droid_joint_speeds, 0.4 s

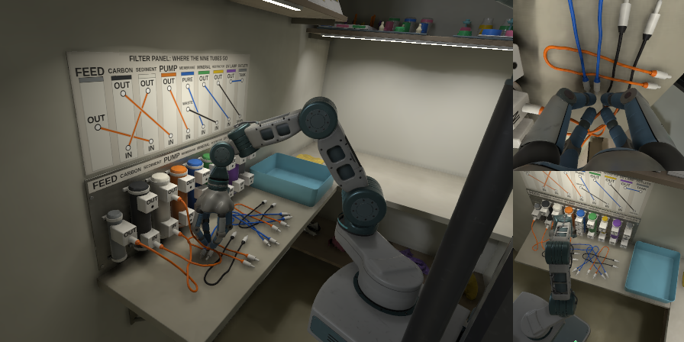R joints 29 -62 29 97 -25 52 -116, 493 226 918, -14 22 -97, -97 18 18, 18, tips 0 -18 157, 18 0 157, 0 18 157, -19 0 158. Torso joints 578. Base. Camera -102 664 1472, 64 -65 -40, -68 -72 8

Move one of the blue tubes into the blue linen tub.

[0.08, 0.16, 0.25, 0.02, -0.31, -0.27, -0.01, 0.86, 0.000, 0.000, 0.000, 0.000, 0.000, 0.000, 0.000, 0.000, 0.000, 0.000, 0.000, 0.000, 0.000, 0.000, 0.000, 0.000]
